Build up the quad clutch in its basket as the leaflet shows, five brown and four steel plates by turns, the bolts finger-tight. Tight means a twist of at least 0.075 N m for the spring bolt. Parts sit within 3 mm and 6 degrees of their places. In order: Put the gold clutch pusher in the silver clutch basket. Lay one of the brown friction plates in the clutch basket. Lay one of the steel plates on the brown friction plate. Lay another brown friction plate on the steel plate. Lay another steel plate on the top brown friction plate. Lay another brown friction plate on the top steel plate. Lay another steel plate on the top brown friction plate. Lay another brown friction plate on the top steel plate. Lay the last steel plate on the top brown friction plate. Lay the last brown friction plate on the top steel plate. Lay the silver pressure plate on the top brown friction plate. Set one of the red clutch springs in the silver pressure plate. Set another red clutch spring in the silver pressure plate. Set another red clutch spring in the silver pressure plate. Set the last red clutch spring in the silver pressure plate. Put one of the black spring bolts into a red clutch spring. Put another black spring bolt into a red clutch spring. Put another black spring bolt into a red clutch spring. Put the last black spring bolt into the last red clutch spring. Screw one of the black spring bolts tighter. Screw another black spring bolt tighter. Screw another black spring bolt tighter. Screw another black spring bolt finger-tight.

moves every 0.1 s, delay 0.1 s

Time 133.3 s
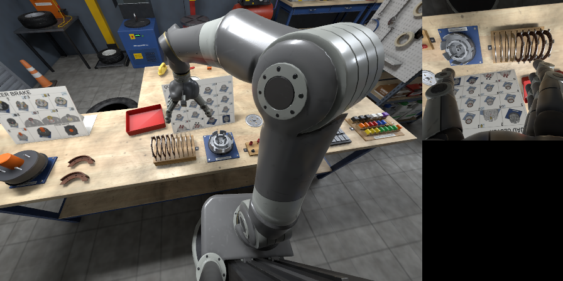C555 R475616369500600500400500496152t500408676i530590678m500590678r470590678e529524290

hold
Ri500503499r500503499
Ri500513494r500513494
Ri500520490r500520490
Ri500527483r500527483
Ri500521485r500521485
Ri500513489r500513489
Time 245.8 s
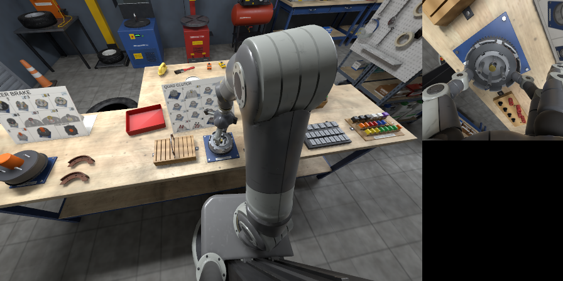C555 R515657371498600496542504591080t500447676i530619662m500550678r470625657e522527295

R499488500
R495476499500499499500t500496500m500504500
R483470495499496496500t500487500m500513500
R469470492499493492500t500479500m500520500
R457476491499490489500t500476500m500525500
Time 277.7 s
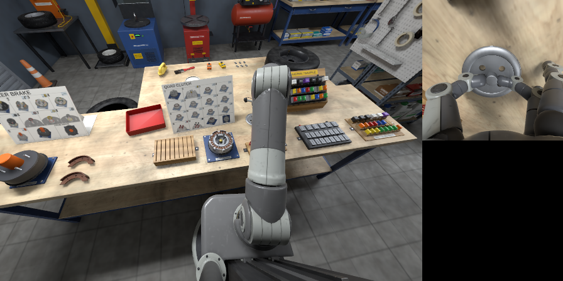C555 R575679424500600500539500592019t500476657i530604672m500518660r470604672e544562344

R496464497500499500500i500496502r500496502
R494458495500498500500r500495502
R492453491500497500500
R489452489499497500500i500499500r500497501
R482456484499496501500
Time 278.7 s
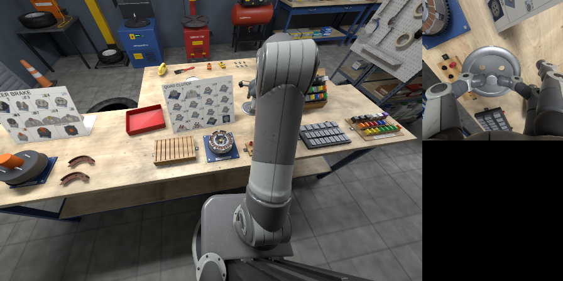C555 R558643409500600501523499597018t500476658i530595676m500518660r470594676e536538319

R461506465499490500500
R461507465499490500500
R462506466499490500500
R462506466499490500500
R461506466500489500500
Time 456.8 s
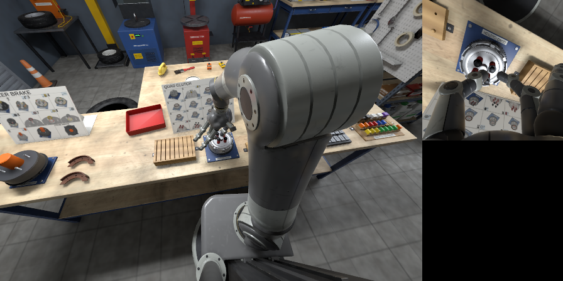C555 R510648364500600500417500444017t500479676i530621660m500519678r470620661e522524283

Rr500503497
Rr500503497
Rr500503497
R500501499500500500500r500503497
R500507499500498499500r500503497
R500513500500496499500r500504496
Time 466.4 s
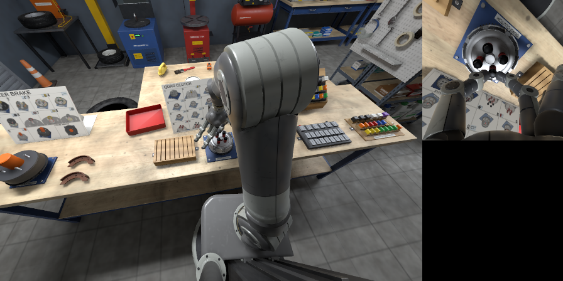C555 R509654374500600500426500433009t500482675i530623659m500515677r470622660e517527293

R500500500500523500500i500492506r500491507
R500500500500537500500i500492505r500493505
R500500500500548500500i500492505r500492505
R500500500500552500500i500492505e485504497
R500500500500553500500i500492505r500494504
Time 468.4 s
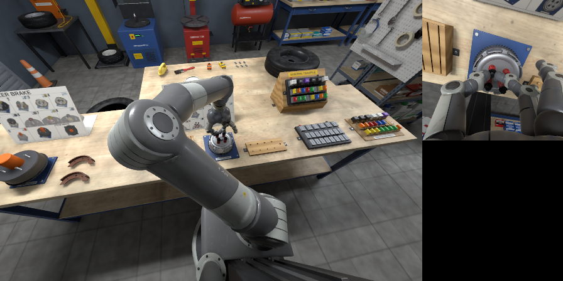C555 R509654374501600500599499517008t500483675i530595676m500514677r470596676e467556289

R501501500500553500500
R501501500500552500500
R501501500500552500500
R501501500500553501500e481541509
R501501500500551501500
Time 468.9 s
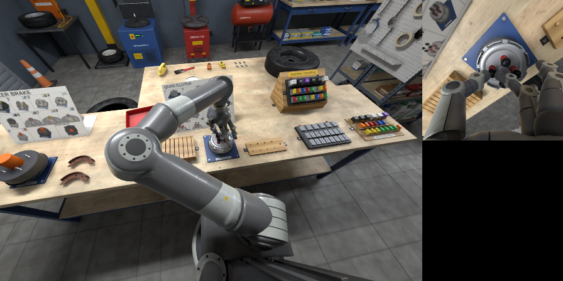C555 R509654374501600500574500433008t500483675i530595676m500514677r470596676e457572291

R500501500500542500500
R501501500500530500500t500506498m500491497
R501501500499516501500t500502499m500497499
Rt500499500m500501500
Rt500498500m500502500
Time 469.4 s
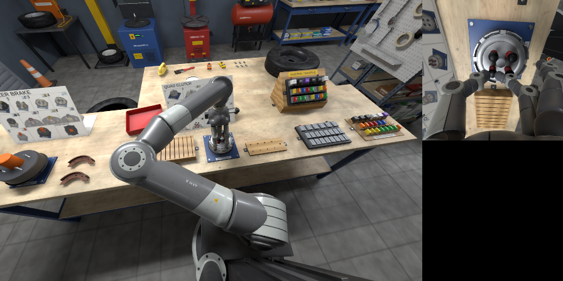C555 R509654374500600501515500401008t500483675i530595676m500515677r470596676e451587294

Rt500498500m500502500
Rt500498500
R501500500
R501494499m500502500
R501488499500498500500m500503501
R501486499501488500500i500507497r500507497
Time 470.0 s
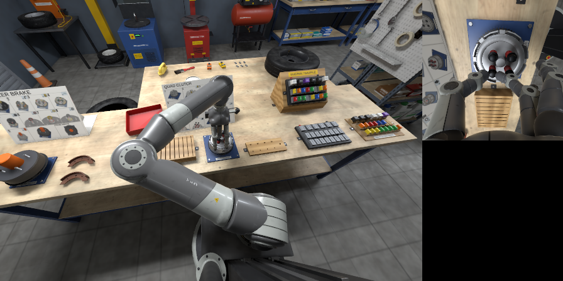C555 R509652374500600500515500401013t500480675i530595676m500517677r470596676e452584293

R502489499501475500500t500499500i500518490r500516491
R504494497500460500500i500520488r500516490
R506498496500449500500t500498500i500518488m500501500r500513491
R507499496500445500500i500513491r500513490
R508499495500444499500i500509493r500511491
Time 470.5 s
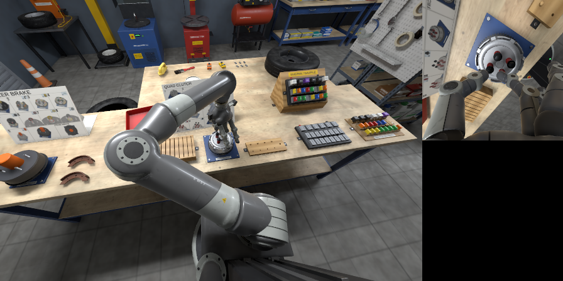C555 R511648373500600500567501426016t500479675i530615664m500519678r470613666e458569290

R508500494500443499500
R509500494500443500500r500504496e532460491
R509499494501444500500i500501499
R509500494501444500500i500501499
R508500494500444499500
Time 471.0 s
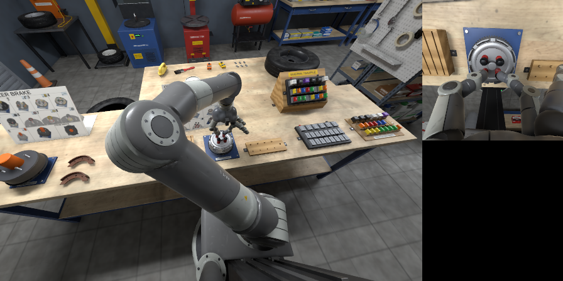C555 R516649370500600500597500525018t500478675i530624658m500519678r470624657e476546285

R508499494500444499500r500501500
R506499495500444500500
R506499496500444500500e541479498
R504500497500444499500e536485499
R501500498500444499500e533488500
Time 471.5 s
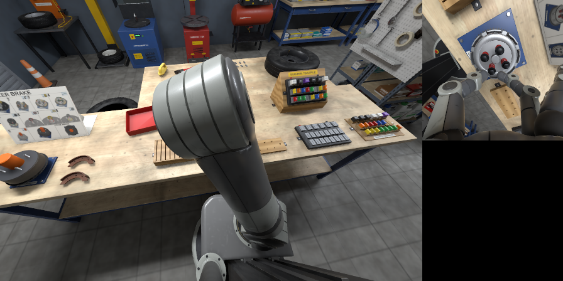C555 R519648367499600500522500598018t500478675i530625657m500519678r470625656e501530283

R501500499500445500500
R501500499500445500500
R500500499500445500500e518495501
R499499500500446500500
R499500500500447500500
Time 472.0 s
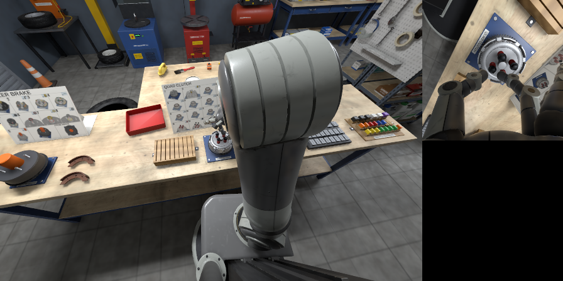C555 R520649366500600500424500565018t500478675i530625657m500519678r470625657e516525284

R500500500500449499500
R500500499500449500500
R500500499500449500500e506499500
R501500500500455500500
R500500500500464500500
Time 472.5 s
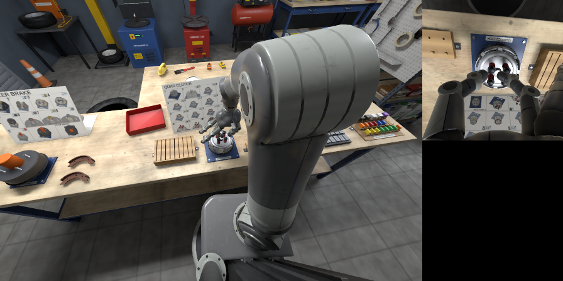C555 R520649366500600500407500463018t500478675i530625657m500519678r470625657e523524284

R500500500500476500500
R500500500500490500500
hold
hold
hold
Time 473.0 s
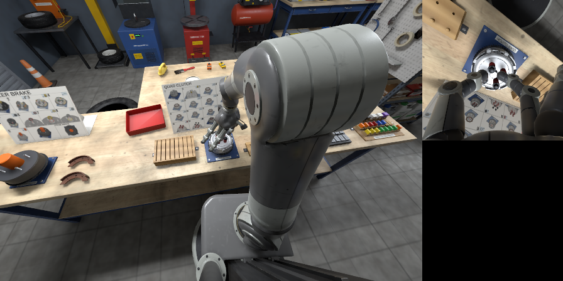C555 R520649366500600500422500437018t500478675i530625657m500519678r470625657e524524284

R501507500500498500500
R501513501500496500500
R500513501500497500500
R500509500t500503500m500497500
Rt500504500m500496500
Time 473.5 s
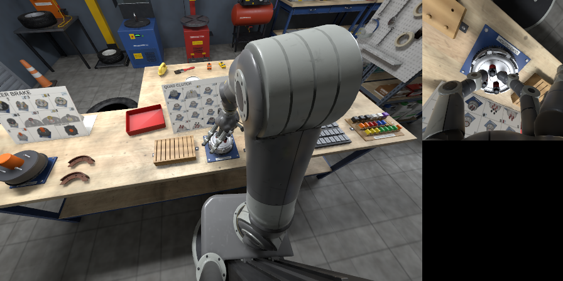C555 R520653366500600500425500434018t500478675i530625657m500519678r470625657e521525287

Rm500496500
Rt500504500m500496500
R500500500t500499500m500496500
Rt500501500m500497499
Rt500505498i500495504m500492496r500497503
Rt500509496i500493506m500487494r500492506
R500500501500502500500t500509496i500493506r500491508
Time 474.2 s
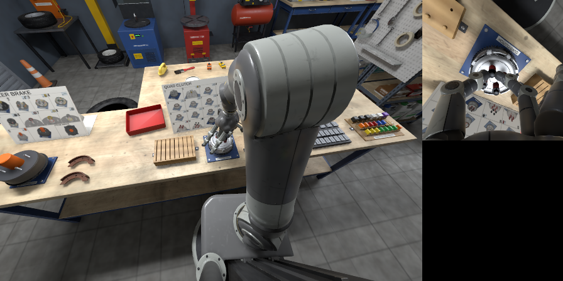C555 R520654366500600500424500434008t500482675i530621660m500514677r470621660e521525287

R500500501500511500500t500509497i500492506m500487495r500492506
R500500501501523500500i500492506r500492506
R500500501501537500500i500492506r500492506e491502498
R500500501500547500500i500492505r500492505
R500500501500552500500i500492505r500493505
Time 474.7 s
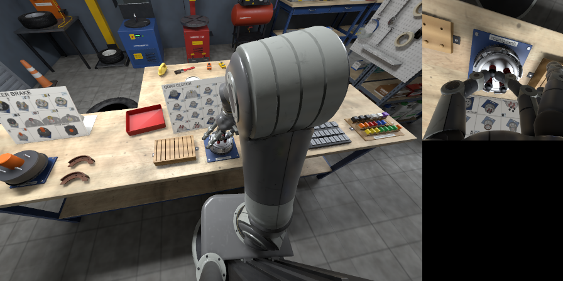C555 R520654366500600501404500473008t500483675i530610668m500514677r470610669e519525287

R500500501500553500500i500493504e485503499
R500500501500553500500i500493504r500496502
R500501501500552500500r500502499
R500501501500552500500i500496502r500503498e478507499
R500500501500553500500i500497501r500499500
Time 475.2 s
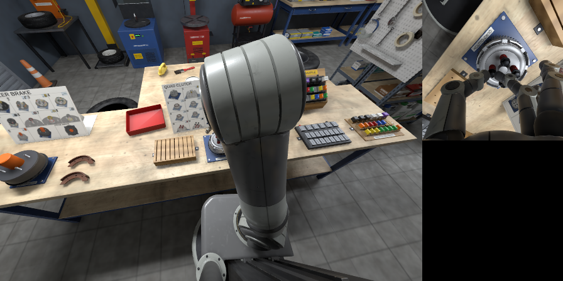C555 R520654367500600500426500567008t500482675i530600674m500513677r470605672e511527287

R500501501500553500500r500499500e470511499
R501501500500552500500i500497501r500498501
R501501500500552500500i500497501r500496502e465516499
R500501500500552500500
R500501500500552500500e461524501
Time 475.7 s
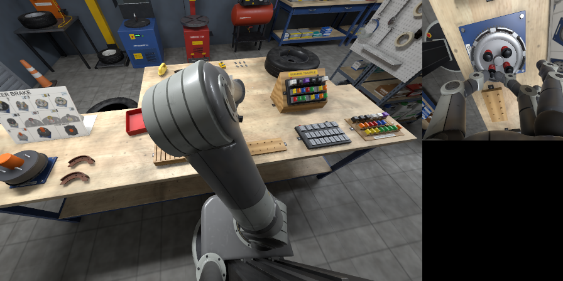C555 R520654367500600500518500598008t500482676i530595676m500513677r470602673e495533286

R500501500500553500500t500510496r500497501
R500501500501553500500
R500501500501552500500r500497501e463532504
R501501500500552501500r500496502
R500501500500553501500
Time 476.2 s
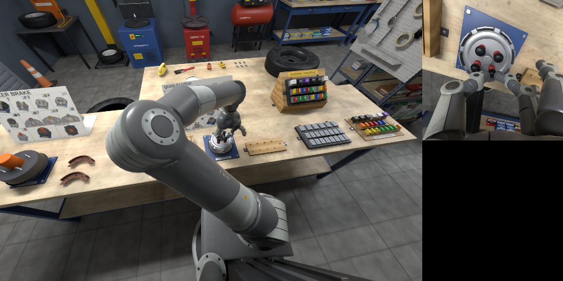C555 R520654366501600501593499536008t500482675i530595676m500513677r470597675e474549287

R500501500500553500500
R500501500500552500500e473541509
R500501500500552501500
R500501500500552501500
R500501500500553501500
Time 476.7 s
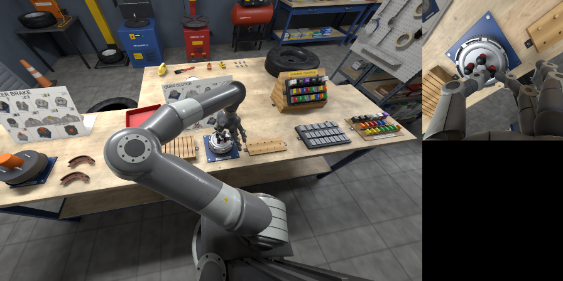C555 R520654366501600501580500440007t500483675i530595676m500514678r470594677e458569290

R500501500500551501500
R500501500499541501500
R500501500499529501500t500506498m500489496e494524509
R501502500499516500500t500502500m500496499
Rt500499500m500501500
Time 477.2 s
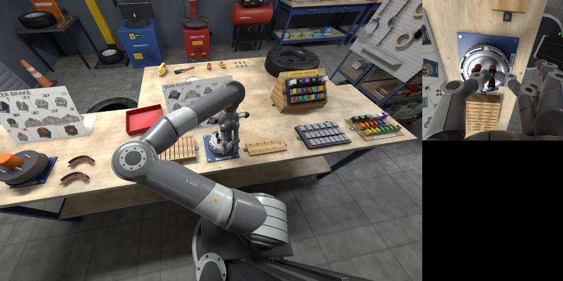C555 R520654366500600501517501401008t500484675i530595676m500515678r470594677e451588295

Rt500498500m500502500
Rt500496500m500502500
Rt500497500
Rm500501500
R500500500t500497500
R500499500
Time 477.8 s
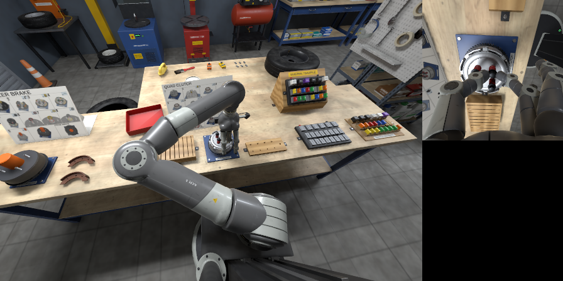C555 R520654366501600500515500401013t500481675i530595676m500518678r470594677e451589296

R500493500
R500488500500498500500t500497501
R500487501500488500500t500499501i500510495m500501500r500510495
R501490502500475500500i500519489r500517491
R500494503500460501500i500520488m500501500r500521487
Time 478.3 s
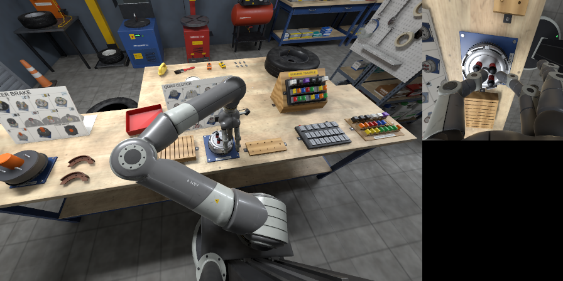C555 R520649366500600500534500406017t500478676i530604671m500518678r470603672e453581294

R500498504500449500500i500518488m500501500r500518487
R500499505501445500500i500511492r500512490
R499500507501444500500i500507494r500508493
R499500508500443499500i500504496r500505496
R499500508500444499500
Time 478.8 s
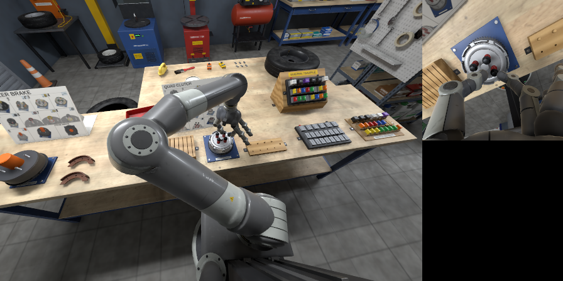C555 R520649370500600500598500482017t500479676i530623658m500519678r470623658e466558290

R499499508501444500500e531466497
R499499508501444500500
R498500507500444499500
R498500507500444500500
R499499506501444500500e537475501
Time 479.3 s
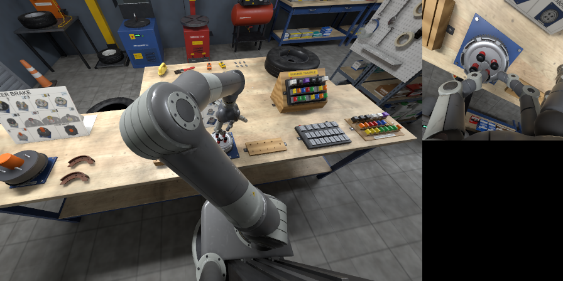C555 R519649374500600500569500572017t500479676i530624657m500519678r470624657e481543290

R499499505501444500500e534480500
R498500503500444500500e533483501
R499500502500444500500
R500499501501444500500e529487500
R500499500501444500500
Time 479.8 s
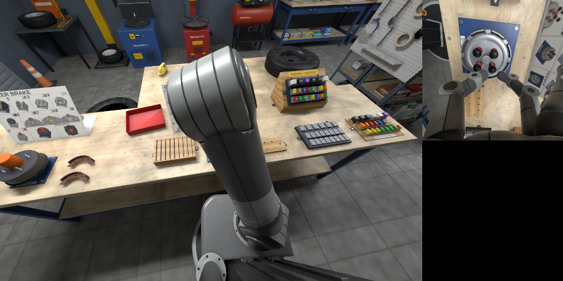C555 R518648376500600500468500595017t500479676i530624657m500519678r470624657e501532291

R499500499500445499500
R500500500500446499500
R500500500500447500500e515496501
R500499499500447500500
R500500499500447500500
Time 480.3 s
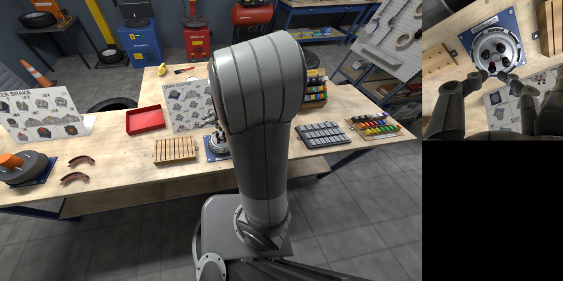C555 R518648375500600500400500508017t500479676i530624657m500519678r470624657e515527291

R501500500500449500500
R501500500500456500500e506498501
R500500499500465500500
R499500499500478500500
R500500500500491500500
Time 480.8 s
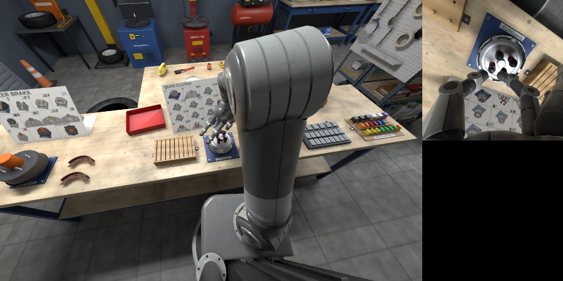C555 R518649375500600500420500440017t500479676i530624657m500519678r470624657e519526292

hold
R500500500
hold
R500504500500498500500
R500512501500493499500
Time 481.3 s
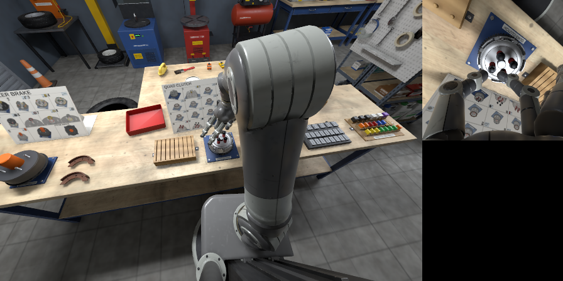C555 R518649375500600500423500437017t500479676i530624657m500519678r470624657e519526292

R500514501500492499500
R500511501m500499500
R501506500t500504500m500494500
R500502499
Rt500505500m500494500
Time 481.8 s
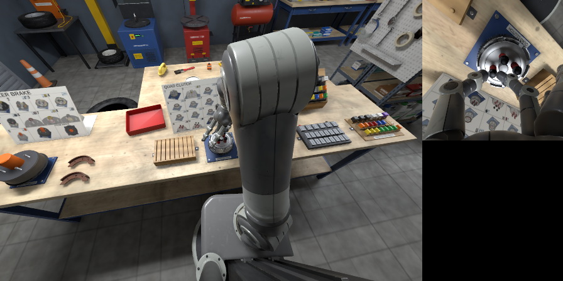C555 R518654376501600500428501431013t500480676i530624657m500517679r470624657e517528295

Rt500500501m500498499
Rt500503499i500499502m500493497r500498501
Rt500505498i500496503m500491496r500494505
R500500500500507500500t500506498i500494505r500493506
R500500501500518500500i500492506
R500500501500532500500t500506498r500493505
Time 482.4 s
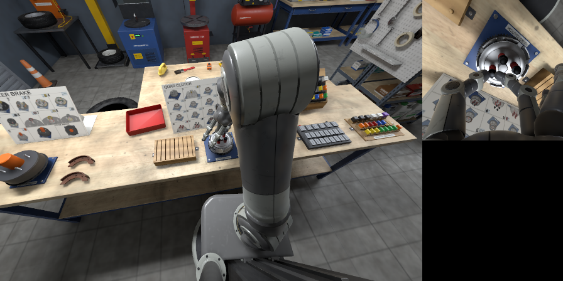C555 R518654375500600500425501434009t500482676i530620660m500514678r470620661e517528295

R500500501500545500500i500494505m500491497r500493505e487504499
R500501501500551500500t500507497i500494504m500490496r500492505
R500501500500553500500t500508497i500492505m500488496r500492505
R500500500500553500500i500492505r500492505e482505499
R500500501500553500500t500509496i500493504m500487495r500492504
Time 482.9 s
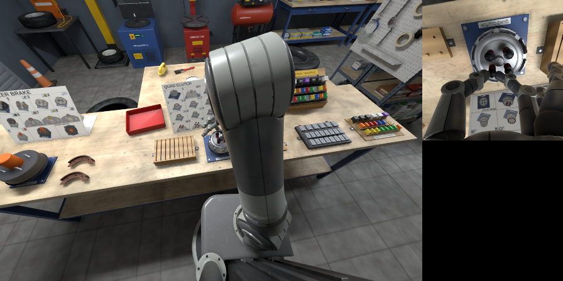C555 R518654376500600500401500511008t500482676i530610667m500514678r470609669e512529294

R500501501500553499500t500510496i500493504m500486494r500492504
R500501500500553499500i500493504r500493504e475509498
R500501500501553500500i500494504r500495503
R500501500501553500500i500494503m500487495r500496502e471513499
R500501500500553500500
